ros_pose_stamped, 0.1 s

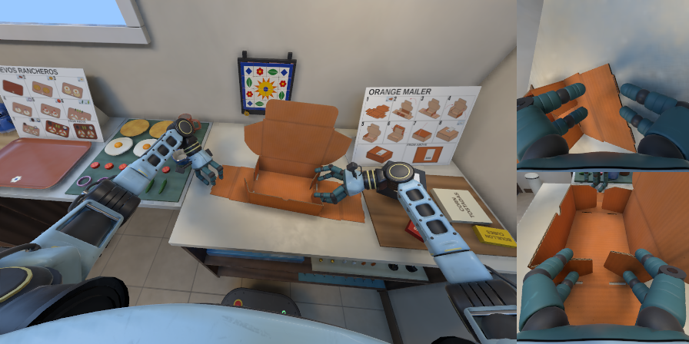R 498 -151 59, 8 86 -50, 100 -5 7, 83, tips 20 -48 131, 19 52 131, -19 39 132, -19 -45 131. L 481 225 21, -37 -52 -77, 37 68 -64, 40, tips 19 28 112, 19 -28 112, -19 -28 112, -19 31 115. Base. Head 8 52. Camera 124 15 578, 61 8 -79, 14 -99 0
right_pose: {position: {x: 0.4981, y: -0.1509, z: 0.0591}, orientation: {x: -0.618, y: -0.608, z: -0.381, w: 0.321}}
right_gripper: {position: 0.0833}
right_thumb: {thumb_x: 0.0200, thumb_y: -0.0479, thumb_z: 0.1313}
right_index: {index_x: 0.0186, index_y: 0.0517, index_z: 0.1312}
right_middle: {middle_x: -0.0186, middle_y: 0.0390, middle_z: 0.1316}
right_ring: {ring_x: -0.0186, ring_y: -0.0455, ring_z: 0.1311}
left_pose: {position: {x: 0.4812, y: 0.2253, z: 0.0205}, orientation: {x: -0.244, y: -0.909, z: 0.319, w: 0.116}}
left_gripper: {position: 0.0399}
left_thumb: {thumb_x: 0.0186, thumb_y: 0.0281, thumb_z: 0.1123}
left_index: {index_x: 0.0186, index_y: -0.0280, index_z: 0.1122}
left_middle: {middle_x: -0.0186, middle_y: -0.0279, middle_z: 0.1122}
left_ring: {ring_x: -0.0186, ring_y: 0.0309, ring_z: 0.1146}
base: {forward: 0.0000, left: 0.0000, turn_left: 0.000}
head: {pan: 0.140, tilt: 0.907}

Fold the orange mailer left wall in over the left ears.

right_pose: {position: {x: 0.4983, y: -0.1511, z: 0.0497}, orientation: {x: -0.620, y: -0.604, z: -0.382, w: 0.322}}
right_thumb: {thumb_x: 0.0181, thumb_y: -0.0493, thumb_z: 0.1318}
right_index: {index_x: 0.0186, index_y: 0.0491, index_z: 0.1309}
right_middle: {middle_x: -0.0186, middle_y: 0.0494, middle_z: 0.1314}
right_ring: {ring_x: -0.0186, ring_y: -0.0492, ring_z: 0.1318}
left_pose: {position: {x: 0.4813, y: 0.2215, z: 0.0248}, orientation: {x: -0.249, y: -0.905, z: 0.323, w: 0.119}}
left_gripper: {position: 0.0397}
left_thumb: {thumb_x: 0.0186, thumb_y: 0.0282, thumb_z: 0.1119}
left_index: {index_x: 0.0186, index_y: -0.0287, index_z: 0.1123}
left_middle: {middle_x: -0.0186, middle_y: -0.0286, middle_z: 0.1123}
left_ring: {ring_x: -0.0186, ring_y: 0.0302, ring_z: 0.1143}
head: {pan: 0.137, tilt: 0.908}
